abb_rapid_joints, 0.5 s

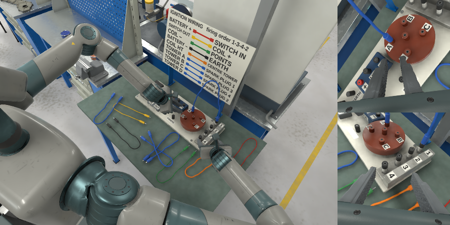R joints 59 76 -93 121 31 -24 43, 565 -334 111, 62 40 -68, 55 -84 1, 76. L joints 95 4 -125 95 46 -44 57, 669 -120 125, 50 -31 -81, -80 -51 -31, 26. Torso joints 856. Base. Camera 31 -410 1005, 53 30 -80, 49 -87 1
T_ROB_R: MoveAbsJ [58.6,75.8,-92.8,120.5,31.4,-23.8,42.7], vmax, fine, tool0;
T_ROB_R: g_MoveTo 76.5;
T_ROB_L: MoveAbsJ [94.6,3.7,-124.7,95.1,45.9,-44.1,57.4], vmax, fine, tool0;
T_ROB_L: g_MoveTo 26.5;
Set_torso [855.6];
Set_base [0.0,0.0,0.0];

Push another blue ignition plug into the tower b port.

T_ROB_R: MoveAbsJ [47.4,82.2,-96.7,132.6,15.5,-19.2,41.2], vmax, fine, tool0;
T_ROB_R: g_MoveTo 119.8;
T_ROB_L: MoveAbsJ [97.2,-2.1,-128.3,99.8,55.2,-59.8,34.4], vmax, fine, tool0;
Set_torso [853.4];
Set_base [0.0,-0.1,0.0];
